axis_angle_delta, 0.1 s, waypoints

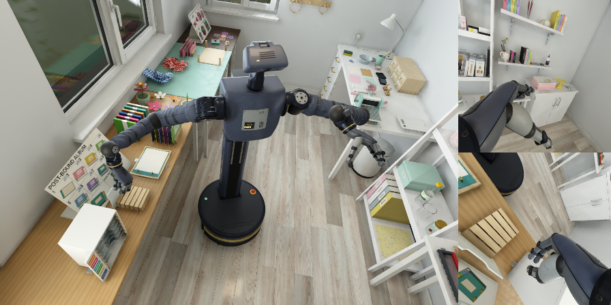R 223 -667 210, 21 -50 -84, 34 84 -41, 10, tips 15 34 124, 24 60 125, 7 59 125, -10 41 66, -22 40 59. L 493 330 551, 78 -23 -58, -41 -89 -20, 96, tips 15 12 123, 21 -106 124, 4 -106 125, -13 -107 122, -28 -104 102. Base. Camera 996 -380 1263, -65 20 -74, 21 97 8

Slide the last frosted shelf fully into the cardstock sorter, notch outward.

right position: -8.9 -3.3 -3.8; rotation: 0.87 -0.49 -0.06 17.6; gripper: 1.2; thumb: 0.1 0.0 0.0; middle: 0.0 -0.1 0.0; ring: 0.0 0.0 -0.1; little: 0.0 0.0 -0.1
left position: 0.0 0.0 0.0
base: 0.0 0.0 0.1
